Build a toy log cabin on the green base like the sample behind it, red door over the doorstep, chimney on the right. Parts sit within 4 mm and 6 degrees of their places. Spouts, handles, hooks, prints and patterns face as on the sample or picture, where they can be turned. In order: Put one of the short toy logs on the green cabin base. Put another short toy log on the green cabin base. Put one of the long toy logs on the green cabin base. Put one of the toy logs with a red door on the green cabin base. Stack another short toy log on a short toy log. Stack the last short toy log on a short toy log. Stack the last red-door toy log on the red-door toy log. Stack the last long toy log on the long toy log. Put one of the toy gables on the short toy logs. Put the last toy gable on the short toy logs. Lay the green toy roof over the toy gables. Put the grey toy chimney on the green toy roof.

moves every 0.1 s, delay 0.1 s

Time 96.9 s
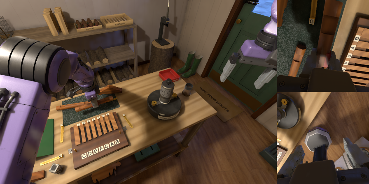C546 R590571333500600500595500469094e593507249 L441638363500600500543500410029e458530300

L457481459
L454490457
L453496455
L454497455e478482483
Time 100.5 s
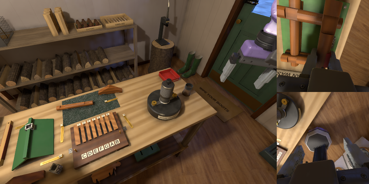C546 R590571333500600500595500469094e593507249 L323633246500600500542500409029e390530264

L501525499
L500520500
L500514500
L501510500
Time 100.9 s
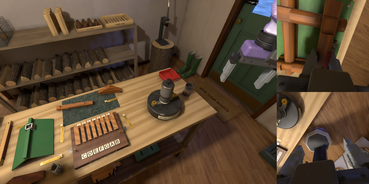C546 R590571333500600500595500469094e593507249 L323640246500600500542500409029e388533263

L501508500
hold
L500502500
hold
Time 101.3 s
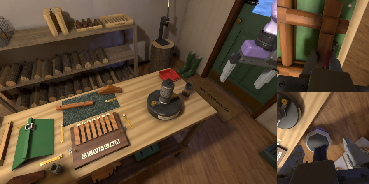C546 R590571333500600500595500469094e593507249 L323642246500600500542500409029e387534263

hold
L500500500500500500518
hold
hold
L500496500
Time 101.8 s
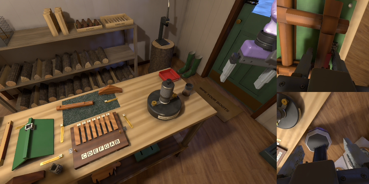C546 R590571333500600500595500469094e593507249 L323642246500600500542500409047e387534263

L500485500
L501472502
L507459511e520478510
L515455523500501500500e529474516
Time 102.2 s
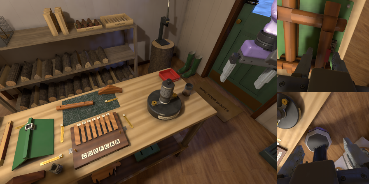C546 R590571333500600500595500469094e593507249 L324634247500600500542500409047e391530264

L524462538500502500500
L531475548
L534488554500502499500
L535496556500503499500e532489525
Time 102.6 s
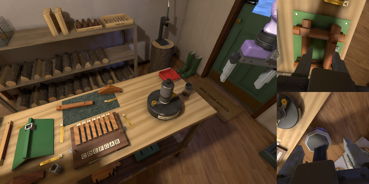C546 R590571333500600500595500469094e593507249 L333622263499600500541500409047e403521271

L535500557500503499500
L536501557500503499500
L536500557
L536500557500503500500e530498521
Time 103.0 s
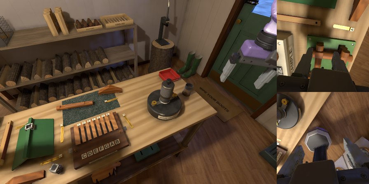C546 R590571333500600500595500469094e593507249 L346622283500600500537500407047e414519280

L536500557e530500521
L536500557500503499500e529502520
L535500557501503499500e527503517
L535500557e526505516
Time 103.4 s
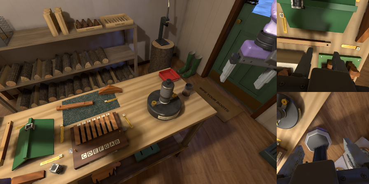C546 R590571333500600500595500469094e593507249 L358623304500600499534499406047e425519288

L535500556501502500500e525506515
L535500556500502500500e523507515
L535500556500503500500e521509515
L535502556500503499500e519512516
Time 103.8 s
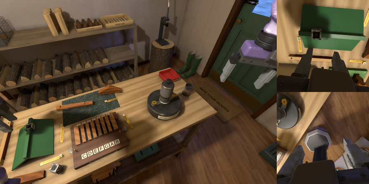C546 R590571333500600500595500469094e593507249 L371623325500600499531500405047e434522294

L535505556501503499500e517515516
L535507556
L535509556501502500500
L534511556501502500500
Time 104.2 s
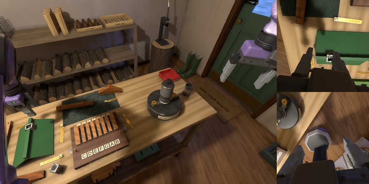C546 R590571333500600500595500469094e593507249 L383625345500600500529500404047e440528299

L534513555500503500500e509526519
L533514553e508528519
L528512544500502500500e506526516
L521509533501502500500e503519511
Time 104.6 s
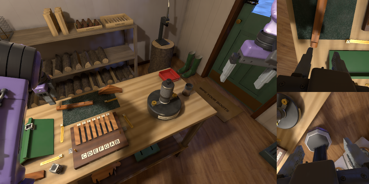C546 R590571333500600500595500469094e593507249 L395630364500600499526499403047e443538306

L511505519
hold
hold
hold
